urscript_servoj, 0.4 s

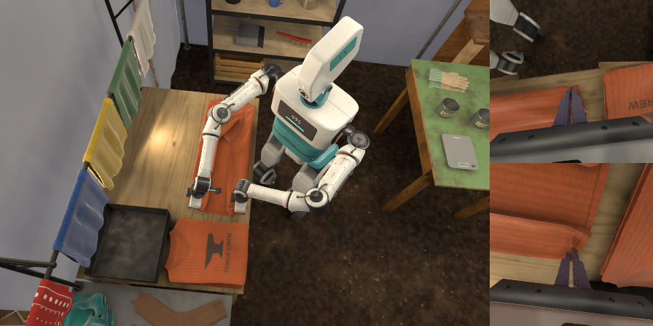R joints 90 4 -120 45 -84 69 -88, 643 -135 819, 18 -19 -96, 75 66 1, 8. L joints 90 13 -108 80 -87 72 -163, 492 40 817, 1 0 -100, 75 66 0, 5. Torso joints 348. Base. Camera 889 366 2304, -35 -29 -89, -72 70 6
servoj([1.5776, 0.0627, -2.0922, 0.7851, -1.4639, 1.2037, -1.5371]) # right
rq_move(239) # right
servoj([1.5679, 0.2313, -1.8865, 1.3898, -1.5199, 1.2526, -2.8365]) # left
rq_move(245) # left
set_torso([0.348])
set_base([0.000, 0.000, 0.0000])

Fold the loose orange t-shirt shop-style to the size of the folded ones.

servoj([1.5734, 0.0715, -2.0975, 0.7997, -1.4656, 1.2037, -1.5336]) # right
rq_move(241) # right
servoj([1.5590, 0.2223, -1.8896, 1.3841, -1.5189, 1.2512, -2.8352]) # left
rq_move(242) # left
set_base([0.000, 0.000, 0.0002])
